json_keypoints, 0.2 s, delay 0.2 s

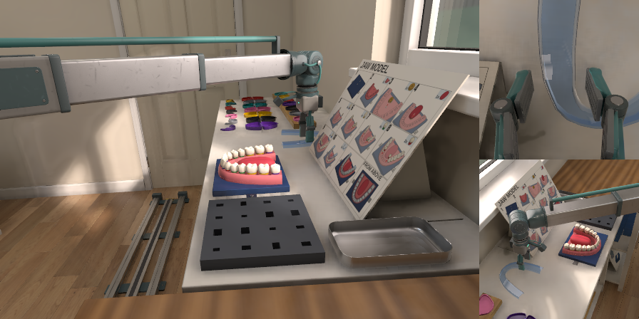R 638 -786 33, 0 0 -100, 99 11 0, 52. Base. Camera -336 -573 338, 93 1 -36, -1 -100 -6
{"arm": {"points": [638.1, -785.5, 152.9, 602.9, -789.9, 32.9, 674.0, -781.9, 33.0]}, "base": [0.0, 0.0, 0.000]}

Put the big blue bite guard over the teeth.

{"arm": {"points": [638.1, -785.6, 137.6, 602.8, -789.9, 17.5, 673.9, -781.9, 17.6]}, "base": [-0.1, 0.0, 0.000]}
